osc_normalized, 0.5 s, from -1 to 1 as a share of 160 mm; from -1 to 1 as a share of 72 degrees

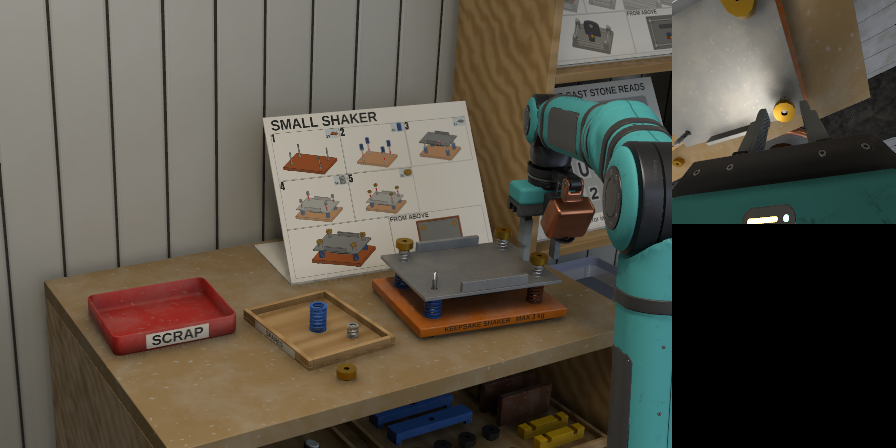R 546 -462 112, 0 0 -100, -51 -86 0, 43. Camera -315 905 762, 65 -67 -36, -71 -71 3

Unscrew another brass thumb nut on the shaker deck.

[-0.002, -0.003, -0.020, -0.001, 0.001, 0.318, 0.99]
